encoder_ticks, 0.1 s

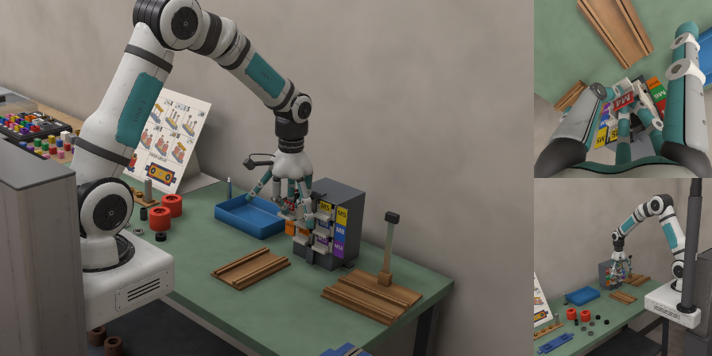R joints 3 23 106 0 50 -3, 580 -30 163, 3 -1 -100, 100 0 3, 8, tips 0 -12 147, 100 -33 140, 6 11 149, -6 11 148, -89 -29 145. Torso joints 710. Base. Camera -561 -976 852, 69 62 -38, 68 -73 4
2085,2306,3255,2042,2612,2018,8,0,-12,147,100,-33,140,6,11,149,-6,11,148,-89,-29,145,710,0,0,2048

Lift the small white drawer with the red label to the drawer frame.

2085,2307,3254,2042,2613,2019,10,0,-14,146,100,-33,140,7,11,148,-8,11,147,-89,-29,146,710,0,0,2048
